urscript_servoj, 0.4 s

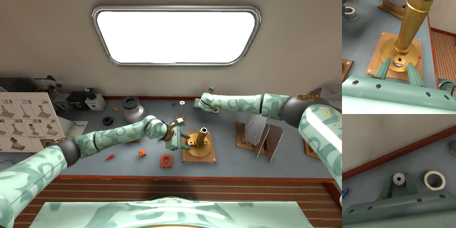R joints 80 28 -107 78 -163 64 73, 632 -200 29, 61 -13 -78, -20 -98 0, 32. L joints 49 24 -77 102 -127 53 -41, 371 -82 50, -2 -75 -66, -100 2 0, 47. Torso joints 342. Base. Head 0 52. Camera 140 -1 571, 62 0 -79, 0 -100 0
servoj([1.3934, 0.4889, -1.8734, 1.3639, -2.8447, 1.1221, 1.2794]) # right
rq_move(182) # right
servoj([0.8565, 0.4166, -1.3370, 1.7748, -2.2230, 0.9175, -0.7135]) # left
rq_move(146) # left
set_torso([0.342])
set_base([0.000, 0.000, 0.0000])
set_head([-0.0016, 0.9069])

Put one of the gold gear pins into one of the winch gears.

servoj([1.5572, 0.6607, -1.8566, 1.6174, -2.6931, 1.0739, 1.0243]) # right
rq_move(252) # right
servoj([0.8423, 0.6250, -1.2627, 2.0042, -2.3180, 0.9683, -0.5278]) # left
set_base([0.000, 0.000, 0.0001])
set_head([0.0008, 0.9068])
